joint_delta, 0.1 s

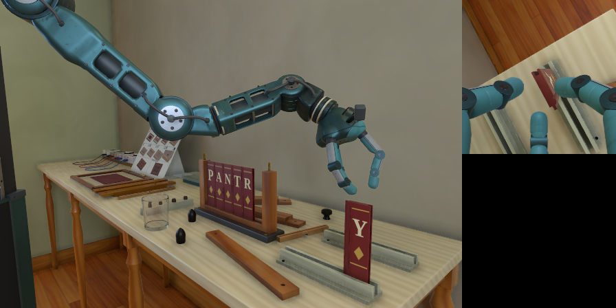R joints -6 40 69 -39 -60 -153, 688 -47 219, 22 -35 -91, -89 31 -33, 36, tips 0 -26 153, 23 13 152, -23 13 153. Torso joints 826. Base. Camera 430 -654 364, 1 99 -13, 100 -2 -2

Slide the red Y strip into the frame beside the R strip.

R500503493499502502501t500500500i500500500m500500500 B500500501
